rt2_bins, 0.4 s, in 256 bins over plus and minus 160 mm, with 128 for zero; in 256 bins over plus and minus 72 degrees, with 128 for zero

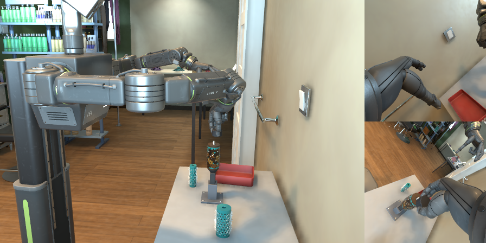R 527 45 271, 2 2 -100, -37 93 1, 24, tips 12 22 104, 20 57 105, 5 60 105, -9 36 47, -18 35 43. L 474 347 389, 39 -27 -88, -89 15 -43, 81, tips 13 11 103, 20 -89 104, 5 -89 105, -8 -34 56, -18 -33 50. Base. Camera 600 -982 573, -18 95 -25, 98 18 1

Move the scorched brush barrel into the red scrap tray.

0 144 66 165 143 119 105 226 128 128 128 128 128 128 128 128 128 128 128 128 128 128 128 128 128 128 128 128 128 0 128 128 128 128 128 128 128 128 128 128 128 128 128 128 128 128 128 128
